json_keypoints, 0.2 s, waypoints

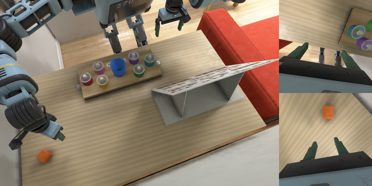R 522 -576 86, 8 -10 -99, -75 -66 1, 56. L 319 79 141, -1 0 -100, -16 -99 0, 110. Base. Camera 784 -329 732, -37 19 -91, 48 88 -1
{"right": {"points": [512.4, -563.6, 204.6, 550.9, -550.5, 85.5, 493.3, -600.7, 85.8]}, "left": {"points": [320.1, 78.7, 261.5, 308.8, 14.8, 141.5, 329.1, 142.8, 141.4]}, "base": [0.0, 0.0, 0.000]}

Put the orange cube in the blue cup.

{"right": {"points": [536.8, -607.7, 197.0, 578.5, -602.2, 78.2, 514.9, -644.7, 78.6]}, "left": {"points": [319.9, 78.1, 261.1, 308.2, 14.2, 141.2, 329.0, 142.0, 140.9]}, "base": [-0.4, 0.0, 0.000]}
